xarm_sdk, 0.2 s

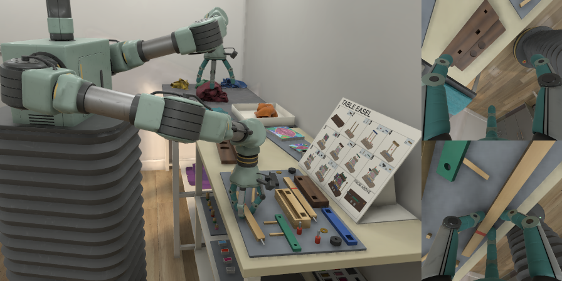R 551 -21 24, 0 0 -100, -95 -32 0, 32, tips 0 -23 147, 21 13 148, -21 12 147. L 399 470 314, 0 0 -100, 0 -100 0, 142, tips 0 82 147, 71 -41 147, -71 -41 147. Base. Camera 558 -968 571, -11 94 -33, 99 12 2
right.set_servo_cartesian([550.7, -20.5, 23.6, 179.8, 0.2, -71.2])
right.set_gripper_position(191)
right.move_thumb(0.0, -22.7, 147.1)
right.move_index(21.4, 12.5, 147.5)
right.move_middle(-21.0, 12.2, 147.4)
left.set_servo_cartesian([399.5, 470.1, 313.5, 179.9, 0.1, 0.0])
left.set_gripper_position(850)
left.move_thumb(0.0, 82.0, 146.6)
left.move_index(71.1, -41.0, 146.5)
left.move_middle(-71.1, -41.0, 146.5)
base.move(0.0, 0.0, 0.0)

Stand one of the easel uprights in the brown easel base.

right.set_servo_cartesian([550.8, -20.2, 23.3, 179.8, 0.2, -71.2])
right.set_gripper_position(21)
right.move_thumb(0.0, -9.9, 140.4)
right.move_index(5.3, 2.9, 138.3)
right.move_middle(-5.3, 2.5, 138.2)
left.set_servo_cartesian([399.7, 470.0, 313.4, 180.0, 0.0, 0.0])
